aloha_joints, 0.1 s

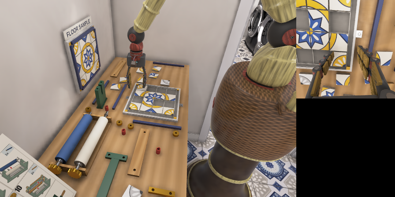R joints 1 35 31 84 1 30 72, 626 -9 65, -1 1 -100, 96 28 -1, 66. Torso joints 366. Base. Camera 283 793 646, 25 -75 -62, -94 -34 3
[0.020, 0.613, 0.534, 1.471, 0.013, 0.528, 1.260, 0.50, 0.366, 0.000, 0.000, 0.000]

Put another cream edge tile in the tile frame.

[0.062, 0.695, 0.487, 1.363, -0.001, 0.596, 1.178, 0.50, 0.366, 0.000, 0.000, 0.000]
